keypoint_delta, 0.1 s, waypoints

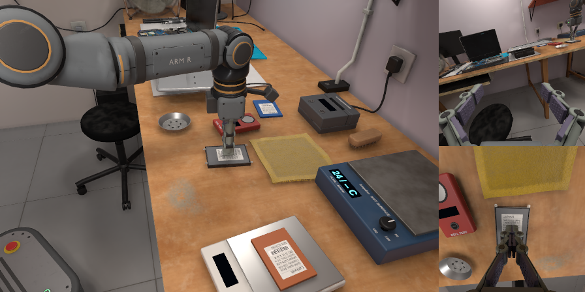R 31 426 552, 3 100 0, 13 0 -99, 0. L -610 392 935, 97 7 21, 19 21 -96, 106. Camera 455, 2 61 79, 100 -3 0

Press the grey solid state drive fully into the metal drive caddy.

R498512499501500506502500497 L501500500500500499500500499
